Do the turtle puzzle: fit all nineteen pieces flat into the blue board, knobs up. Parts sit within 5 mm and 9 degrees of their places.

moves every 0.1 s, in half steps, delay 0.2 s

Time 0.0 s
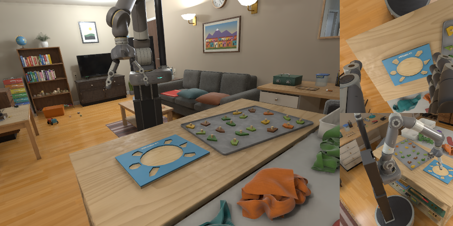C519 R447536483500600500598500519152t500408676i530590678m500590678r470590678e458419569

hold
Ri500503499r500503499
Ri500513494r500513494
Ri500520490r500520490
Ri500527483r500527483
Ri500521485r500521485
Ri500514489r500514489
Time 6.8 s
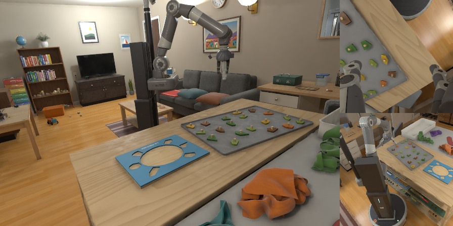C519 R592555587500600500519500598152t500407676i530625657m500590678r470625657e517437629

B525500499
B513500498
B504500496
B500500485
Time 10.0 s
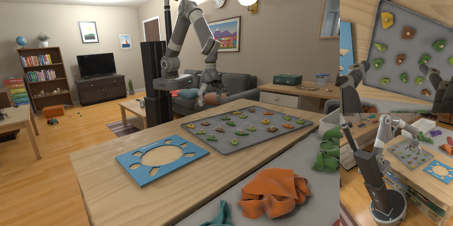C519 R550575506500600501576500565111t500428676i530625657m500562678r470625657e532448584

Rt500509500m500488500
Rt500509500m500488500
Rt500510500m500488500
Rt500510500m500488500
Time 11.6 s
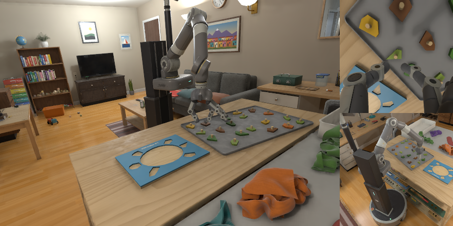C519 R537596496500600500595500468022t500473676i530625657m500519678r470625657e544463571

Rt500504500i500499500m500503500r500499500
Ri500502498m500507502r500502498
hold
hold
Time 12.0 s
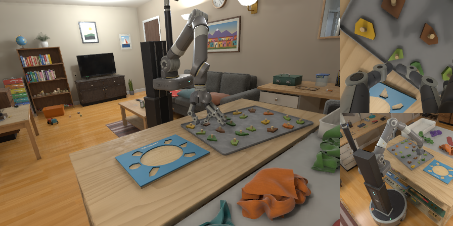C519 R536598496500600500591500458005t500481674i530621659m500509674r470621659e545464570

R498500502500498500500
R494508521500486500500
R489514541500470500500
R488516551498464500500
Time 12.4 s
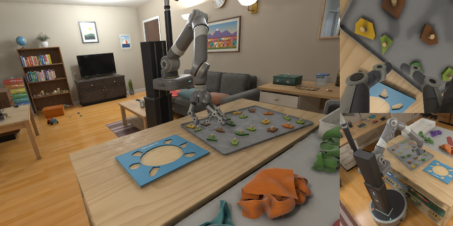C519 R536598496500600500591500458018t500478675i530625656m500519678r470625656e545464570

R490516547500466500500
R494518529500480500500
R499518508
R500524500
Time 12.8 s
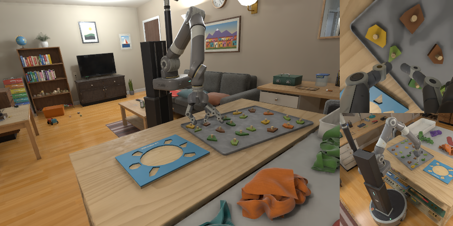C519 R533602506500600500598500482018t500478675i530625656m500519678r470625656e541460572

R500528500
R500524500
R500516500
R500508500
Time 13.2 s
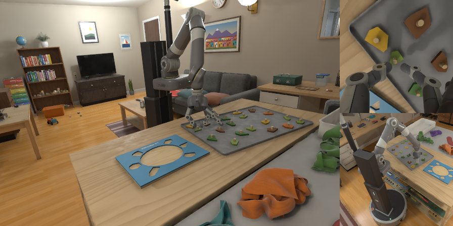C519 R533607507500600500599500484018t500478675i530625656m500519678r470625656e541462569

R500504500
hold
hold
hold
